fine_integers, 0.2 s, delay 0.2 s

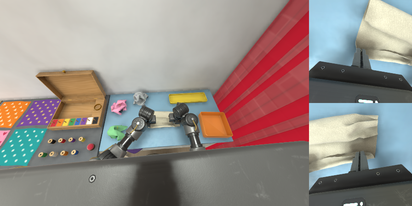R 419 -189 37, 7 0 -100, -1 -100 0, 2. L 415 16 39, 7 0 -100, -1 -100 0, 4. Base. Head -5 57. Camera 120 -6 788, 54 -5 -84, -9 -100 0
41928,-18860,3689,31388,-152,1039,243,41520,1588,3937,31368,-130,1084,375,0,0,0,-855,9953

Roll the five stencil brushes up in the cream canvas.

43303,-18914,7340,31372,-376,1256,15,43775,1470,7522,31339,-349,1301,502,1,-2,-3,-830,9956
